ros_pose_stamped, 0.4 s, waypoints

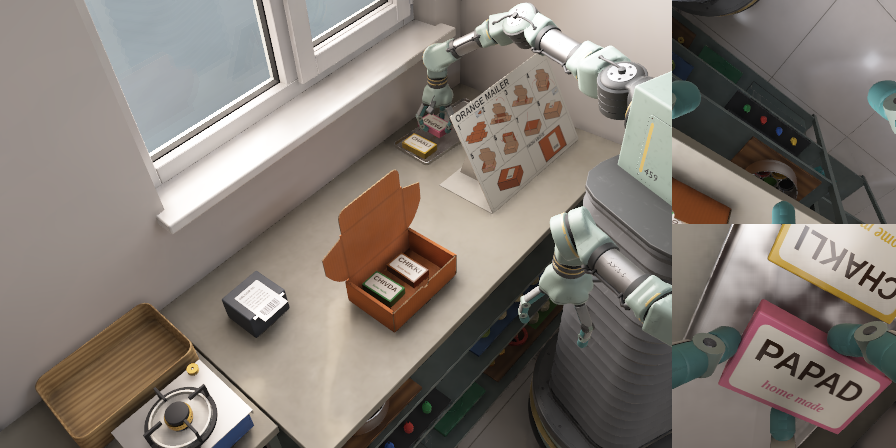R 175 -781 56, 0 0 -100, 28 -96 0, 61, tips 0 -38 146, 34 19 146, -34 19 146. L 415 84 223, 0 0 -100, -1 100 0, 113, tips 0 65 147, 56 -32 146, -56 -32 146. Base. Camera 1010 659 1291, -21 -68 -70, -90 41 -13
right_pose: {position: {x: 0.1754, y: -0.7810, z: 0.0559}, orientation: {x: 0.990, y: 0.140, z: -0.001, w: 0.000}}
right_gripper: {position: 0.0615}
right_thumb: {thumb_x: 0.0000, thumb_y: -0.0380, thumb_z: 0.1460}
right_index: {index_x: 0.0345, index_y: 0.0188, index_z: 0.1463}
right_middle: {middle_x: -0.0342, middle_y: 0.0186, middle_z: 0.1459}
left_pose: {position: {x: 0.4145, y: 0.0839, z: 0.2230}, orientation: {x: 0.005, y: -1.000, z: 0.001, w: 0.000}}
left_gripper: {position: 0.1128}
left_thumb: {thumb_x: 0.0000, thumb_y: 0.0646, thumb_z: 0.1467}
left_index: {index_x: 0.0556, index_y: -0.0320, index_z: 0.1464}
left_middle: {middle_x: -0.0556, middle_y: -0.0324, middle_z: 0.1463}
base: {forward: 0.0000, left: 0.0000, turn_left: 0.000}

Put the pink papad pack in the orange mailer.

right_pose: {position: {x: 0.2665, y: -0.6964, z: 0.1381}, orientation: {x: 0.989, y: 0.145, z: -0.044, w: -0.002}}
right_gripper: {position: 0.0466}
right_thumb: {thumb_x: 0.0000, thumb_y: -0.0307, thumb_z: 0.1437}
right_index: {index_x: 0.0205, index_y: 0.0138, index_z: 0.1423}
right_middle: {middle_x: -0.0202, middle_y: 0.0147, middle_z: 0.1429}
left_pose: {position: {x: 0.4145, y: 0.0841, z: 0.2229}, orientation: {x: 0.005, y: -1.000, z: 0.001, w: 0.001}}
left_gripper: {position: 0.1131}
left_thumb: {thumb_x: 0.0000, thumb_y: 0.0648, thumb_z: 0.1467}
left_index: {index_x: 0.0553, index_y: -0.0320, index_z: 0.1464}
left_middle: {middle_x: -0.0556, middle_y: -0.0325, middle_z: 0.1462}
base: {forward: 0.0002, left: -0.0001, turn_left: 0.000}
